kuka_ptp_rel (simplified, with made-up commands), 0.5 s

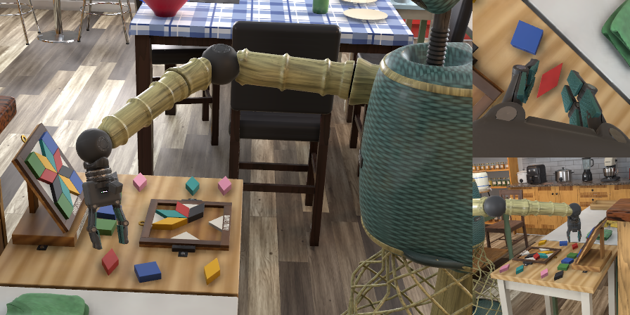R joints 95 8 74 69 126 66 -68, 812 210 70, -22 39 -89, 88 48 -1, 53. Torso joints 596. Camera 440 1729 1021, 4 -90 -42, -100 -6 3

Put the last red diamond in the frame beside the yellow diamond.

PTP_REL {A1 -1.43, A2 -1.35, A3 -1.20, A4 -0.76, A5 -0.23, A6 -1.84, A7 -1.20}
SET_torso({t1 1.6})
